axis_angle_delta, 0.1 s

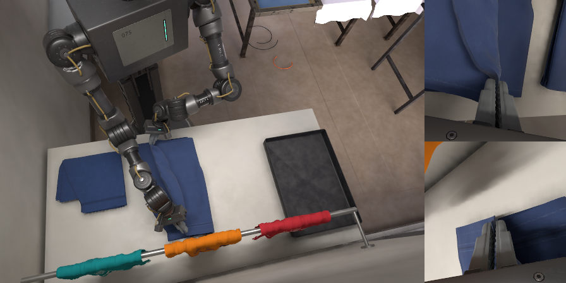R 709 -211 866, 68 15 -72, -33 -81 -49, 4. L 292 -129 883, 10 -46 -88, -35 -85 40, 3. Base. Camera 837 -253 2089, -30 28 -91, 56 83 7

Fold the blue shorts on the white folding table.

right position: -0.4 -0.9 -0.8; rotation: 1.00 0.05 0.00 1.1; gripper: 0.2
left position: -1.0 -1.6 -1.6; rotation: 0.85 0.47 -0.24 2.1; gripper: 0.3
base: 0.0 0.0 0.0
